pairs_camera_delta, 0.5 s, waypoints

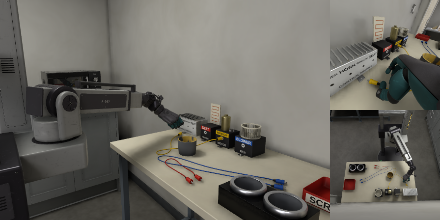R 65 98 1387, 29 76 59, 83 11 -55, 9, tips 18 28 104, 18 68 105, 6 36 87, -9 32 78, -18 32 70. Base. Camera 1297, -1 -98 -21

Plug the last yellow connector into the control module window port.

position x=+21 y=+49 z=+38 rotation rx=+0.3 ry=-5.8 rz=-1.4 grip=-1 thumb thumb_x=+0 thumb_y=+0 thumb_z=+0 index index_x=+0 index_y=+0 index_z=+0 middle middle_x=+0 middle_y=+0 middle_z=+0 ring ring_x=+0 ring_y=+0 ring_z=+0 little little_x=+0 little_y=+0 little_z=+1 | base forward=+0 left=+0 turn_left=+0.0
